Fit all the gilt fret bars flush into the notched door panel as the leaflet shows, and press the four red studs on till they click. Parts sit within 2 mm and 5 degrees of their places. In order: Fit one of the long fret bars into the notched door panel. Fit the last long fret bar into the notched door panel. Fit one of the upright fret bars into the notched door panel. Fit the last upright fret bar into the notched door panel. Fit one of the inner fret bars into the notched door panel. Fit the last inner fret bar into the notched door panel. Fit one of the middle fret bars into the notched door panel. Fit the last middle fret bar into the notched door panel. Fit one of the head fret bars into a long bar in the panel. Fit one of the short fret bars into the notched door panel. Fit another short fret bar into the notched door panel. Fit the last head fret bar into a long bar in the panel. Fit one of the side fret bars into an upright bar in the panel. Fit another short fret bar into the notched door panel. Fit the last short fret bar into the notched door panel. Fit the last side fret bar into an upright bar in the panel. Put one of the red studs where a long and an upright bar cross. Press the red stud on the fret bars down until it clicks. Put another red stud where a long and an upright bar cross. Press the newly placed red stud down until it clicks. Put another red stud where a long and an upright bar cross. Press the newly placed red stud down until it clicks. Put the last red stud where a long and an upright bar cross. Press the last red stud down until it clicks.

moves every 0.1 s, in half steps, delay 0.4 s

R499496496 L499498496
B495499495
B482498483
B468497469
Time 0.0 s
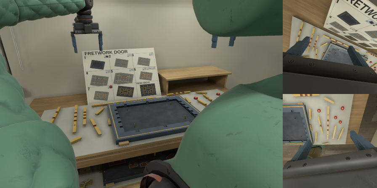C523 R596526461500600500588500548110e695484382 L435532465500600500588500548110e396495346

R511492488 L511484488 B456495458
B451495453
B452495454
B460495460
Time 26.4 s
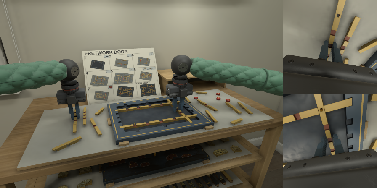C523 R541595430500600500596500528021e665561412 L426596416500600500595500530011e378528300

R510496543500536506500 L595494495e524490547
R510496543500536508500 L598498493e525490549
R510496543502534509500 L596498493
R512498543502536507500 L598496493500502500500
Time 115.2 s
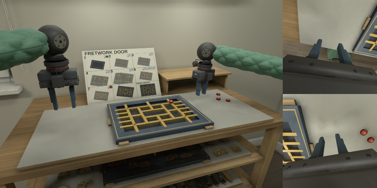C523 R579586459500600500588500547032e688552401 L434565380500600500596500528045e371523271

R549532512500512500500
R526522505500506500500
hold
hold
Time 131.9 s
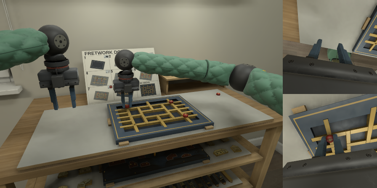C523 R482590431500600500596500528020e607551420 L435565380500600500596500528045e371522272

hold
hold
hold
R502500499
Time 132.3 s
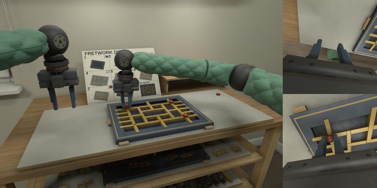C523 R482590431500600500596500528020e607551420 L434565380500600500596500528045e371522272

R502504501
R502506501
R502504499
R502504499
R502504499
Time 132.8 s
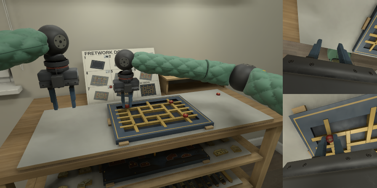C523 R482590431500600500596500528020e607551420 L434565380500600500596500528045e371522272

R502504499
R502502499
hold
hold
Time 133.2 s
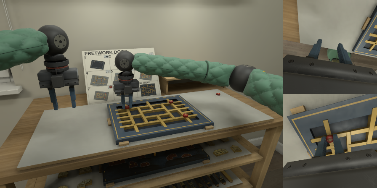C523 R482592431500600500596500528020e607552420 L435565380500600500596500528045e371522272

R502502499500500500510
hold
hold
hold
R502488499
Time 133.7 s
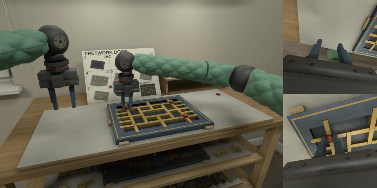C523 R482592431500600500596500528020e607553420 L434565380500600500596500528045e371522272

R502472499500500500500
R501470498
R501484496
hold
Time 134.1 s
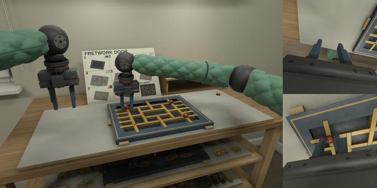C523 R482592431500600500596500528030e608553420 L434565380500600500596500528045e371522272

hold
R502496501500500500470
hold
hold
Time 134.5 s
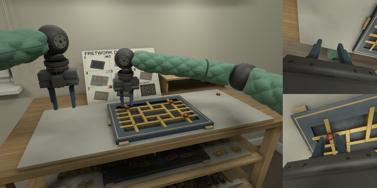C523 R482589431500600500596500528030e607551420 L434565380500600500596500528045e371522272

hold
R502498499
R502504499
R502510499
R502512499
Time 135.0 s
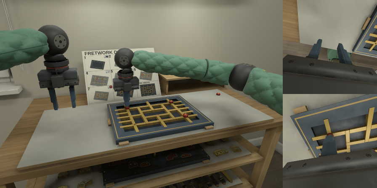C523 R482589431500600500596500528000e607551420 L434565380500600500596500528045e371522272

R502512499
R502516499
R502518499
hold
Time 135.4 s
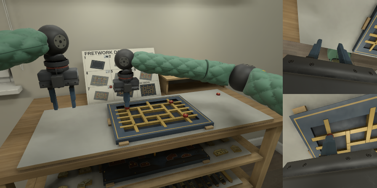C523 R482590431500600500596500528000e607552420 L434565380500600500596500528045e371522272

hold
R502484499
R506456500500500500532e492478500 Le500502506
R527456506500500500500e516480501
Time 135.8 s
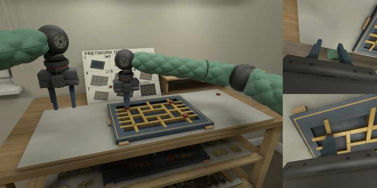C523 R482590431500600500596500528000e607552420 L435565380500600500596500528045e371522272

R556480516e537498503
R579498528e562512504 Le500508508
R596502536e575510501
R599502540
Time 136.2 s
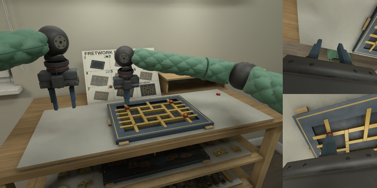C523 R483585432500600500596500528008e607550420 L434566381500600500596500528045e371522272

R601504538
R601504538
R599502538
R597502537e577504487
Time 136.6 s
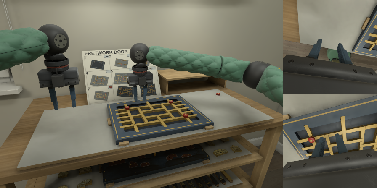C523 R500585438500600500596500528032e622549421 L435565380500600500596500528045e371523272

R601500538
R601498538
R599496538
R601498540e564506479
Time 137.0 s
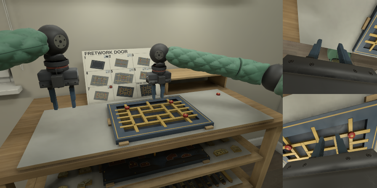C523 R525586448500600500596500528032e646551418 L435565380500600500596500528045e371523272

R603498541e568502476
R599498538e561500476
R597498537 Le502496509
R599496538
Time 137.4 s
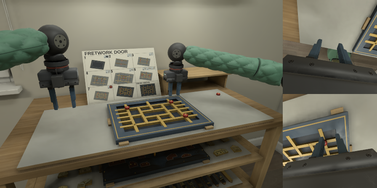C523 R544586456500600500596500528032e659552414 L435565380500600500596500528045e371523272

R601496538
R601498538
R599498538
R601498538
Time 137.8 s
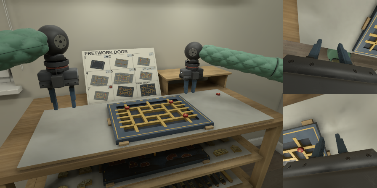C523 R568586466500600500596500528032e679551406 L434565380500600500596500528045e371522271

R597498537e538500476
R596498537e531496480
R583500531e523502484
R565516526e516512488
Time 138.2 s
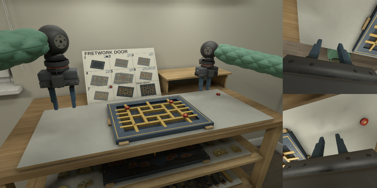C523 R587586473500600500596500528032e688552401 L435565380500600500596500528045e371523271

R545532517e508516494
R522524509
hold
hold
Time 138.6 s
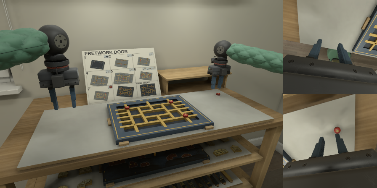C523 R608588481500600500596500528032e698552394 L435565380500600500596500528045e371522271

hold
R501496498
hold
R501504498
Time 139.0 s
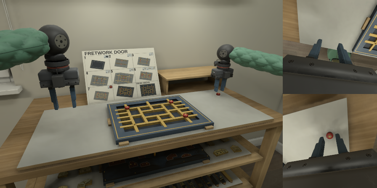C523 R611592483500600500596500528032e700553393 L435565380500600500596501528045e371523272

R501516498
R501522498
R501522498
R499516498
hold
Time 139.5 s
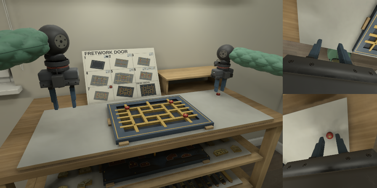C523 R611593483500600500596500528032e700554393 L435565380500600500596500528045e371523272

R501498498
hold
hold
R501496498500500500468
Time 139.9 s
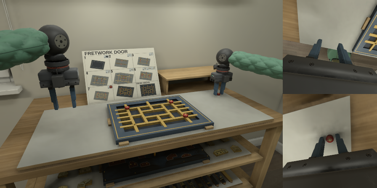C523 R611597483500600500596500528032e700555393 L435565380500600500596500528045e371523272

hold
hold
hold
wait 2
R501484498
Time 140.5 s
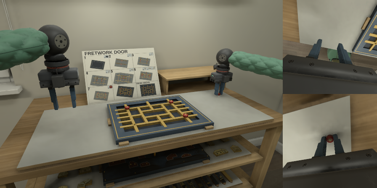C523 R611597483500600500596500528021e700555393 L435565380500600500596500528045e371523272

R501460498
R488446490
R468448474
R445462459e476488518
R428480447e473492519
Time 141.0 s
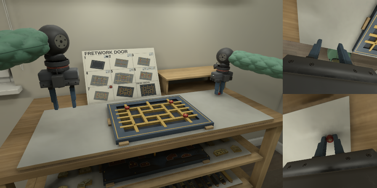C523 R611595483500600500596500528021e700555393 L435565380500600500596500528045e371523272

R418494438e468500522
R416498438
R418496438
R419498436
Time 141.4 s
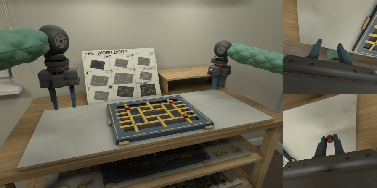C523 R602586477500600500596500528021e698552395 L435565380500600500596501528045e371523272

R417498436e452504530
R416498438e452498530
R416496438
R420498439
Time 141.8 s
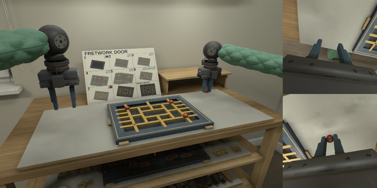C523 R584586463500600500596500528021e692552399 L435565380500600500596500528045e371523272

R418496438
R417498436
R417498436e433500530
R420498439
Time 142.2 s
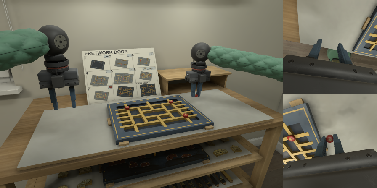C523 R565586450500600500596499528021e683551404 L435565380500600500596500528045e371523272

R420496439
R418498438
R420496439
R419496436e420498522
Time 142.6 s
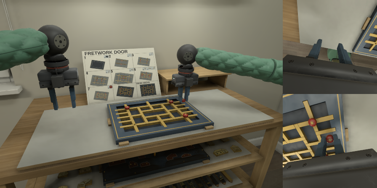C523 R544586434501600500596499528021e667551412 L434565380500600500596500528045e371523272

R419498436
R418498438
R418498438
R418496438
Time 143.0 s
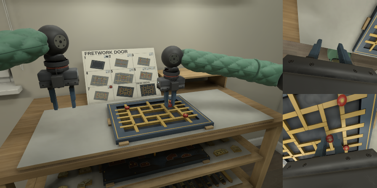C523 R528586423500600500596500528021e654552416 L434565380500600500596500528045e371523272

R422496439
R427498443e415496504
R439506453
R454520464
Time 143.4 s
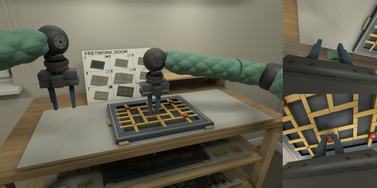C523 R507586408501600500596499528021e631551420 L434565380500600500596500528045e371522272

R475524478
R492510491
hold
hold
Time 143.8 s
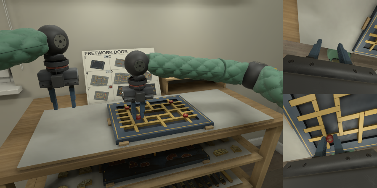C523 R494587398501600500596499528021e618549421 L434565380500600500596500528045e371522272

hold
hold
hold
hold
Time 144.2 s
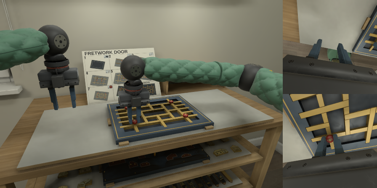C523 R492590396500600500596500528021e615551421 L435565380500600500596500528045e371522272

hold
R504500499
R504504499
R502506499
R502506499
R502504499
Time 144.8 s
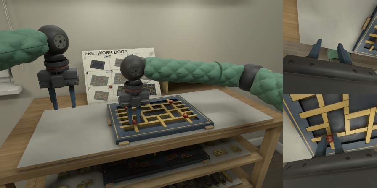C523 R492590396500600500596500528021e615551421 L434565380500600500596500528045e371522272

R502504499
R502504499
hold
hold
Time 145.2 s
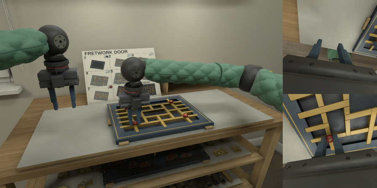C523 R492592396500600500596500528021e615552421 L434565380500600500596500528045e371522272

R502502499500500500510
hold
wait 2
R502488499
R502474499
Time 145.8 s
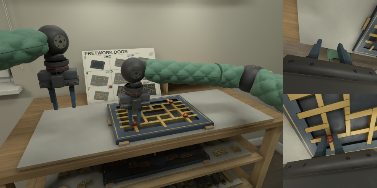C523 R492592396500600500596500528021e615553421 L434565380500600500596500528045e371522272

R502472499
R502484499
R501494498
R501496498500500500469
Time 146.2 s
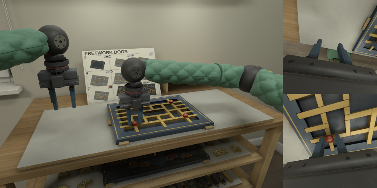C523 R492590396500600500596500528031e615552421 L435565380500600500596500528045e371522272

R502496499
hold
hold
hold
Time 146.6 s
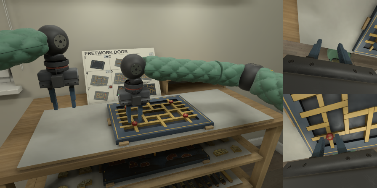C523 R492589396500600500596500528031e614551421 L434565380500600500596500528045e371522272

hold
R502498499
R502504499
R502510499
